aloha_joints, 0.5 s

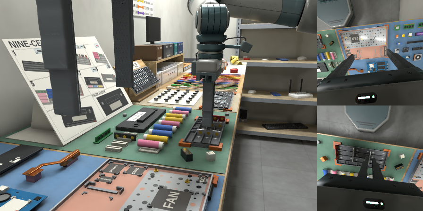R joints 101 5 -102 112 -84 76 -73, 446 78 48, 0 0 -100, 4 100 0, 15. L joints -26 123 24 100 118 -80 22, 529 496 215, 0 0 -100, 0 100 0, 128. Torso joints 601. Base. Camera 376 781 277, 27 -93 -26, -96 -28 -1
[-0.457, 2.146, 0.424, 1.746, 2.061, -1.392, 0.382, 1.00, 1.761, 0.096, -1.785, 1.958, -1.473, 1.320, -1.275, 0.11, 0.601, 0.000, 0.000, 0.000]

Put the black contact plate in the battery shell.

[-0.457, 2.146, 0.424, 1.746, 2.061, -1.392, 0.382, 1.00, 1.743, -0.001, -1.757, 1.507, -1.389, 1.398, -1.630, 0.14, 0.601, 0.000, 0.000, 0.000]
